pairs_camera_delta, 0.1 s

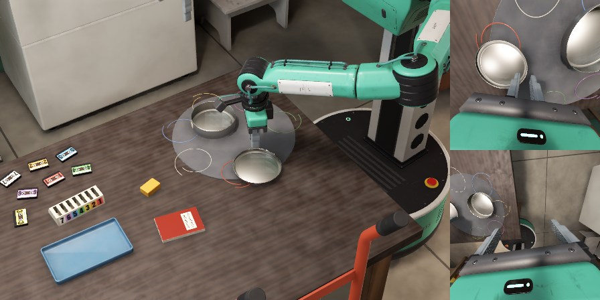R -135 -383 1995, 2 71 71, -60 -56 57, 110. L 76 -28 1928, 3 71 70, -12 -70 71, 22. Camera 1393, -2 -71 -71

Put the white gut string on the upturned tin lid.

R: position x=+0 y=+0 z=+0 rotation rx=+0.0 ry=+0.0 rz=+0.0 | L: position x=-2 y=+1 z=+5 rotation rx=+0.5 ry=+0.0 rz=+0.0
